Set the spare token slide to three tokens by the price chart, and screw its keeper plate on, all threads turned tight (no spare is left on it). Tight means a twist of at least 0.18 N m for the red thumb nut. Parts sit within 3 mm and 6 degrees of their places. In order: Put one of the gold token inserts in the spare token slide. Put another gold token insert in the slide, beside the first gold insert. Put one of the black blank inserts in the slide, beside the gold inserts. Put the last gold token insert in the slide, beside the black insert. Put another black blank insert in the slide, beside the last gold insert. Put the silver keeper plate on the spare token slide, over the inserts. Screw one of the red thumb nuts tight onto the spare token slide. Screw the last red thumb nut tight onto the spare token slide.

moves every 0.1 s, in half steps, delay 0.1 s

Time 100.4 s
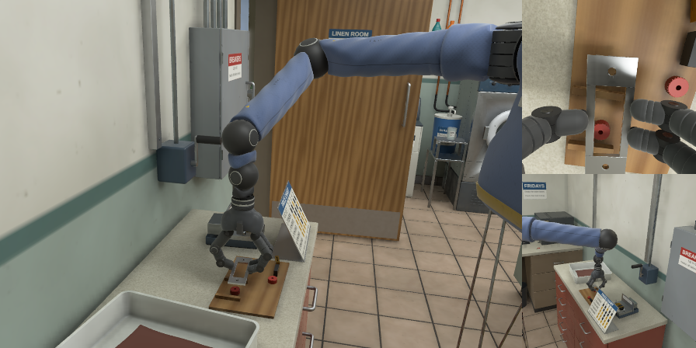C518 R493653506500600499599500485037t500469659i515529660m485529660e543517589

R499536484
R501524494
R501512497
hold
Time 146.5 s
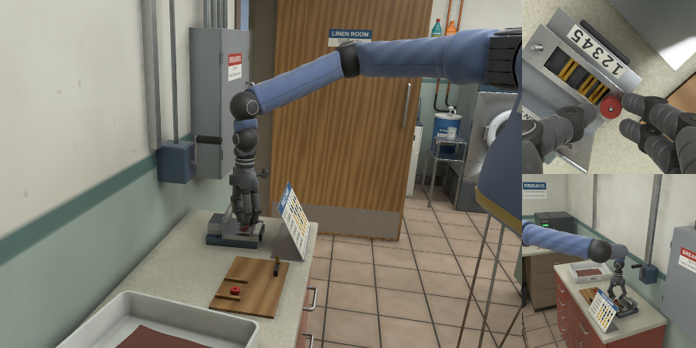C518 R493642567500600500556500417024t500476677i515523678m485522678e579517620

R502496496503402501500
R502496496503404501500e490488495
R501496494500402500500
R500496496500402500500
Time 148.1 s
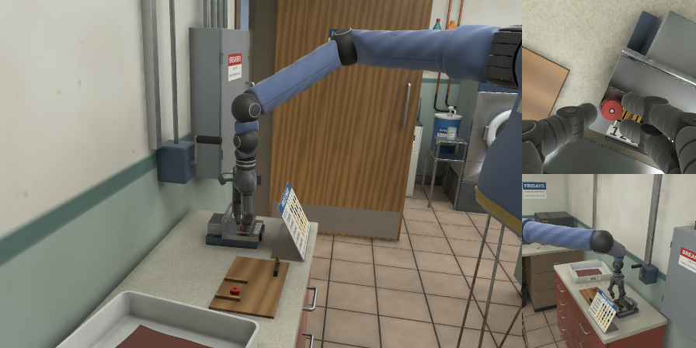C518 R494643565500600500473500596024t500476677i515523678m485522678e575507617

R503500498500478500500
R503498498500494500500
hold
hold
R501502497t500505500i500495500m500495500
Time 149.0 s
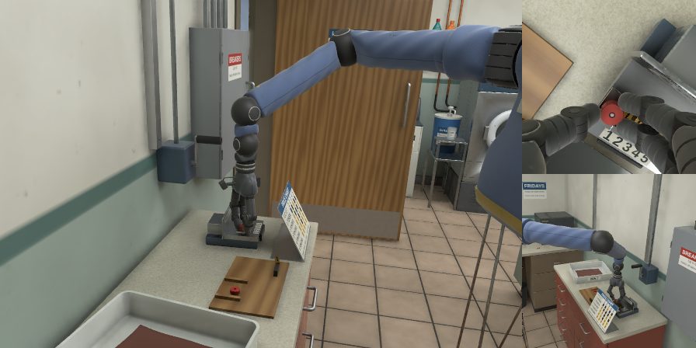C518 R494646565500600500460500592016t500480677i515519678m485519678e574507617

R501498497500584500500t500506497i500496498m500494498
R501498497500598500500t500509496i500494497m500491497
R502498499500600500500t500510496i500493497m500491497e504518502
R502496499500602500500t500511496i500492497m500490497
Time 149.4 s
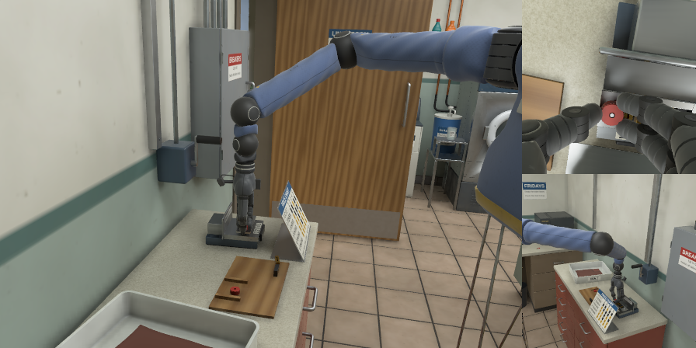C518 R494646565500600500515500599014t500481676i515517678m485519678e575510617

R502496499500602500500
R502496499500600500500i500493498m500491497e500514500
R502496499500600500500
R502496499500602500500
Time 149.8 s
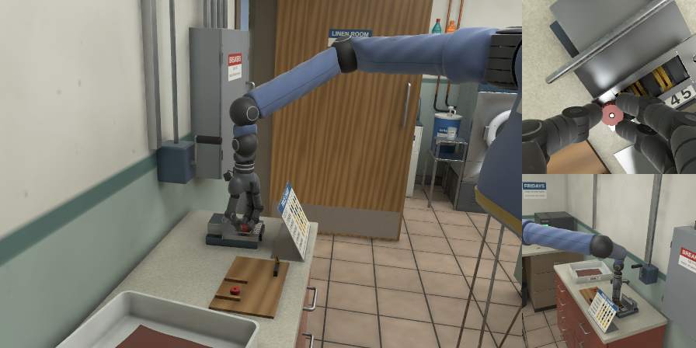C518 R493646565500600500571500570013t500482676i515516677m485518678e576512618

R502496499500602500500
R502496499498602501500e504512502
R503496498498600501500
R503496498500600500500
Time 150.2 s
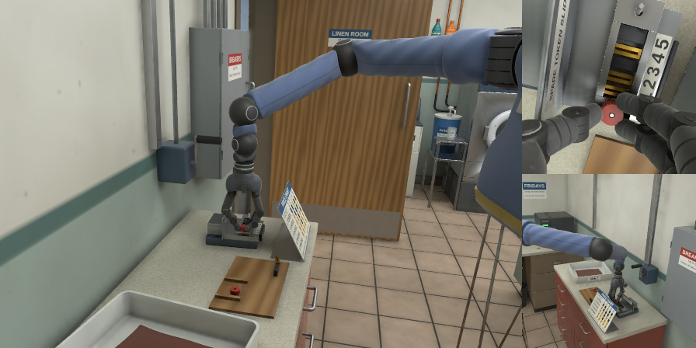C518 R493646566500600500600500494013t500482676i515516678m485518678e577515618

R503496498500600500500
R503496498500602500500e503510501
R503496498500602500500
R503496498497600499500
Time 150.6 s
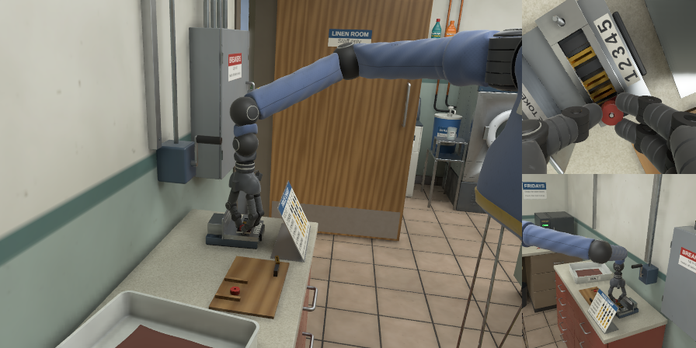C518 R493646567500600500570500429013t500481676i515516678m485518678e578518619

R503496498498600501500
R503496498500600500500e503510501
R503496498500600500500
R502496496498598501500
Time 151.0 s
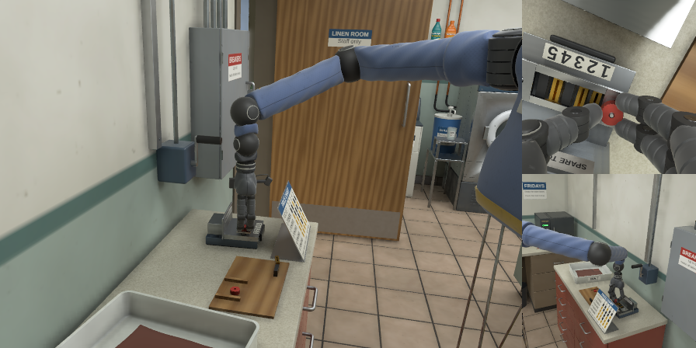C518 R494646567500600500505500400013t500482676i515516678m485518678e579520619

R502496496498598501500
R503496498497598499500e503510501
R502496496499598498500
R504496495500596500500
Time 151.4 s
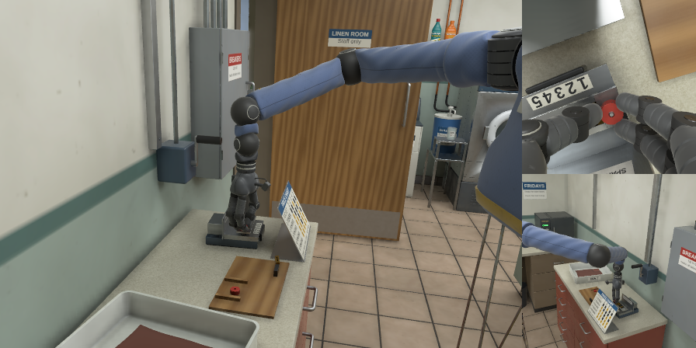C518 R494646567500600500445500416013t500481676i515516678m485517678e580522620

R504496495500596500500
R502498496498596501500e503508501
R502496496498598501500
R501496494500598500500
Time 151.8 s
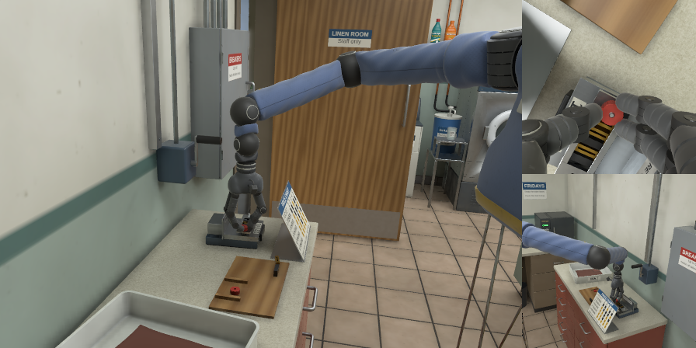C518 R495646566500600500404501471012t500482676i515516678m485517678e581524620

R501498494500598500500
R500496496500586500500
R501496497498572501500e503506501
R501498497498548501500
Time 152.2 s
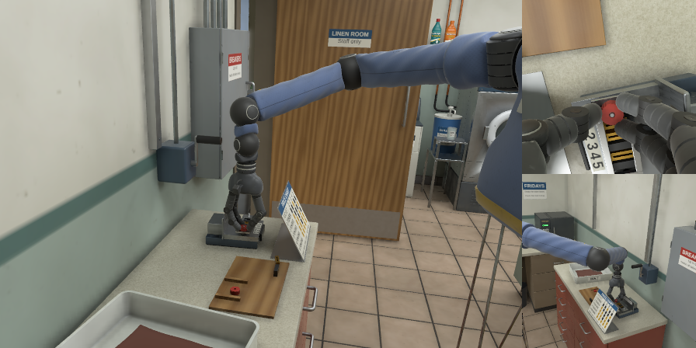C518 R495646566501600500411500546014t500480677i515517678m485517678e581527620

Rm500493498
R501496497501504502500
hold
hold
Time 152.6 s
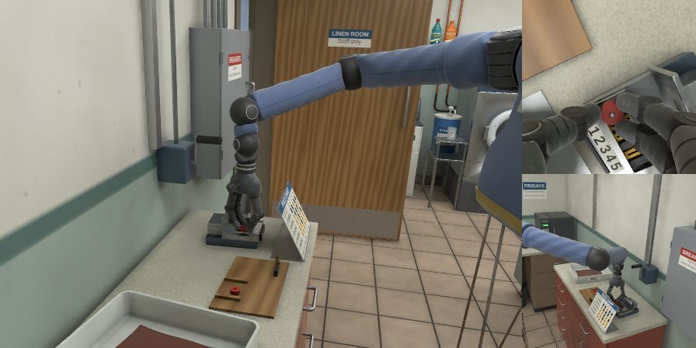C518 R494646565501600500423501564015t500480677i515517678m485518678e581527620

R502496499501506502500t500506498i500497499m500497499
R501496497500514500500t500499500i500501500m500501500
R502492496500508500500t500498500i500502500m500502500
R503490498501490502500t500496500i500503500m500503500
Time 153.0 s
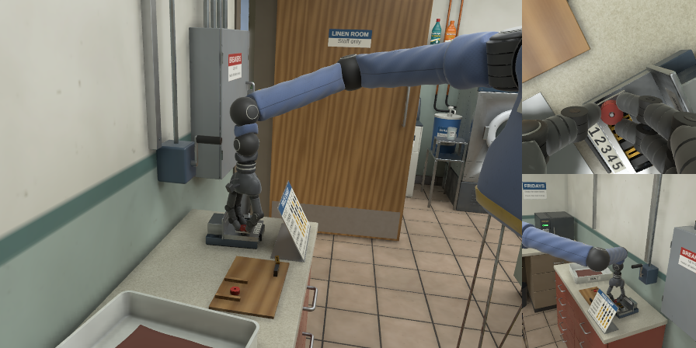C518 R494646565500600500426500567015t500480677i515517678m485518678e581527620

R504486500501458502500t500496500i500504500m500503500
R504486500500426500500m500503500
R504486500500408500500i500503500m500502500e498486501
R503486501501404502500e494486499
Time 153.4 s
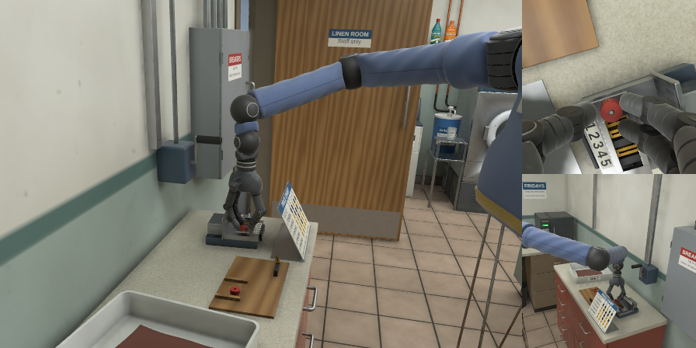C518 R494644565500600500410500544023t500476677i515521678m485522678e582526620

R500484500501402502500e498484501
R503490501502402499500
R502494499502402499500
R502498499502402499500
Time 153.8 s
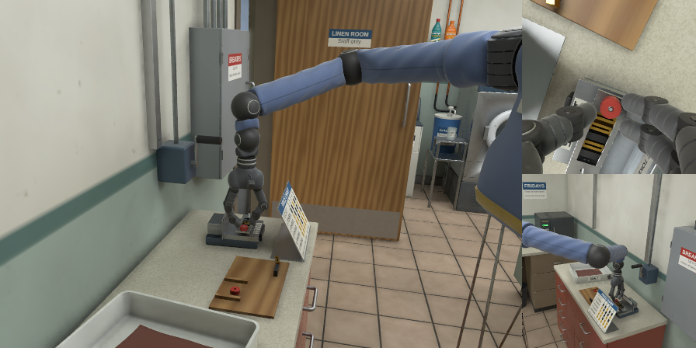C518 R494642566500600500401500484025t500475677i515523678m485522678e581523620

R500496500501400502500e497492499
R500496500501402502500
R500496500500402500500
R501496497500402500500e493490497
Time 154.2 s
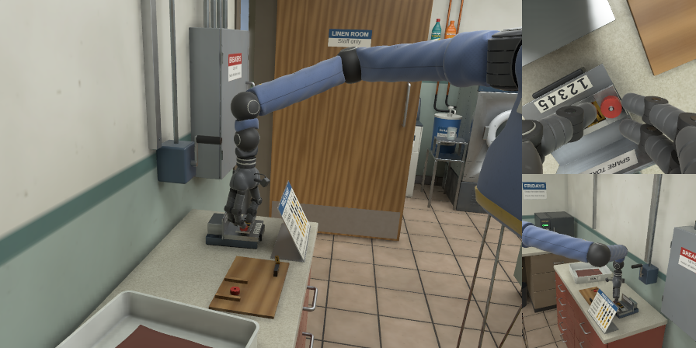C518 R494642566500600500437500423025t500475677i515523678m485523678e581521620

R499496498501402502500
R499496498503402501500
R502498499502402499500
R501496497500402500500e493488497
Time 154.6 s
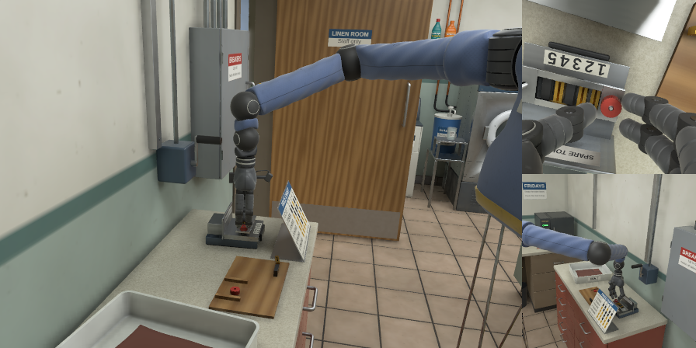C518 R494642567500600500512500401025t500475677i515523678m485523678e580519620

R500496496501402502500
R500496496501402502500
R501496494502402499500
R501496494502402499500
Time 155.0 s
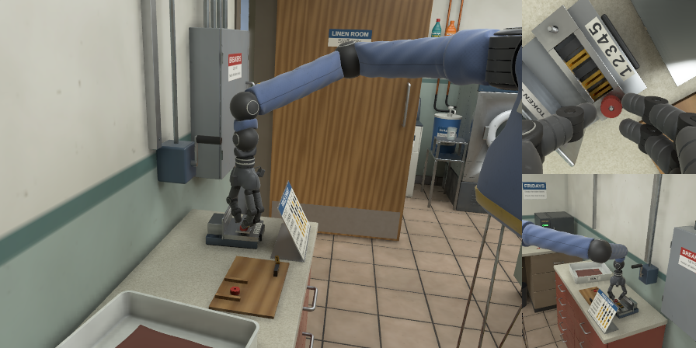C518 R493642566500600500574500433025t500475677i515523678m485523678e579517620

R500496496501402502500e493486497
R502496496501402502500
R502496496500402500500
R503496493500402500500
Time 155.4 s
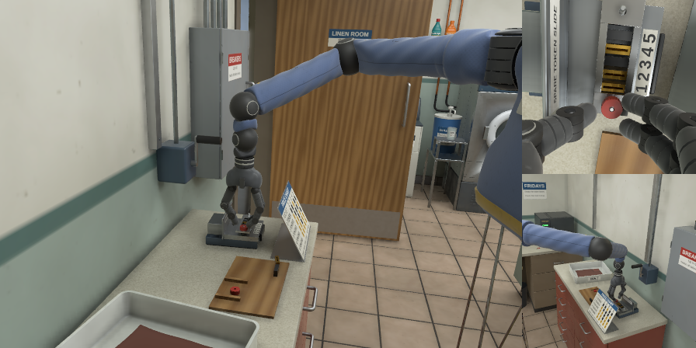C518 R493642566500600500600500498025t500475677i515523678m485523678e578514619

R502496496500402500500e492488495
R504496495501402502500
R504496495501402502500
R507498496500402500500
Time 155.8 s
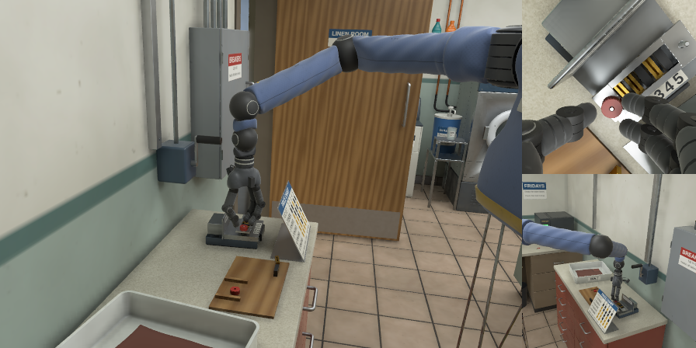C518 R493642565500600500576500565025t500475677i515523678m485523678e577511618

R505496497500402500500e493486497
R503500498501402502500
R504502500503402501500
R504504500502410499500
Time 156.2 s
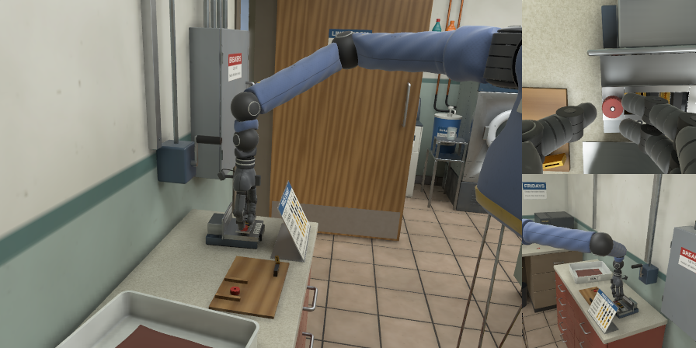C518 R494642565500600500515500599025t500475677i515523678m485523678e576509618

R503504498500426500500
R503504498500448500500
R503502498500474500500
hold
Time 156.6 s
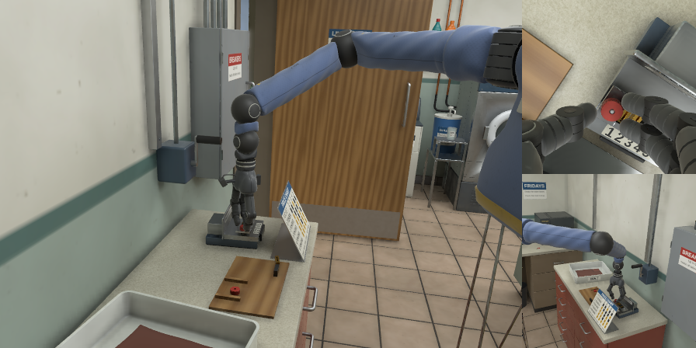C518 R494644565500600500462500592025t500475677i515523678m485523678e575508617

hold
hold
R503502498t500506500i500495500m500495500
R503508498500502500500
R502506499500512500500t500506500i500495500m500495500
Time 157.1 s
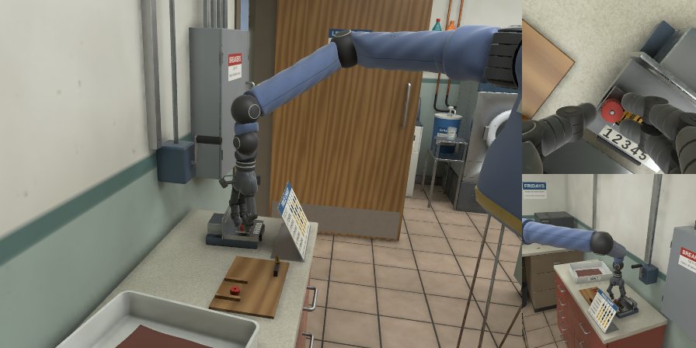C518 R494645565500600500459500591023t500476677i515522678m485522678e575508617

R501500497501528502500t500506500i500499500m500499500e499502498
R501498497501558502500t500504498i500498499m500498499
R501498497500584500500t500508496i500495498m500494498
R499498498499598498500t500511495i500491497m500490497
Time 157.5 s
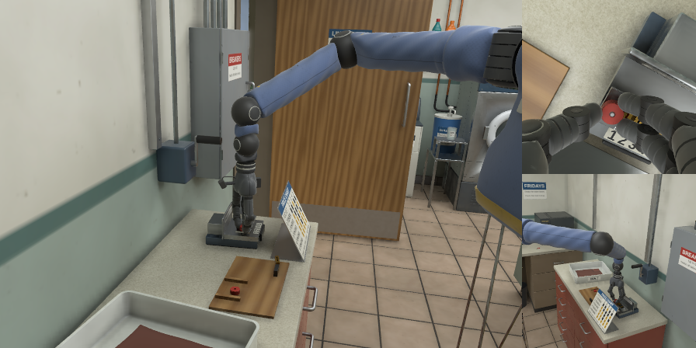C518 R494646565500600500480500598015t500481678i515519678m485519678e575509617

R500498500500600500500t500511495i500491497m500490496e500514500
R500498500500600500500
R502496499498602501500t500512495m500491497
R502496499498602501500
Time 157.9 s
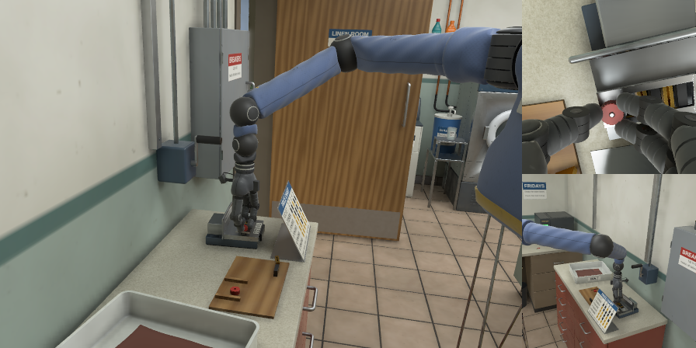C518 R493646565500600500549500587013t500482676i515517678m485518678e575512618

R502496499500600500500e503514501
R502496499500600500500
R502498499500602500500
R503496501500602500500e500514500
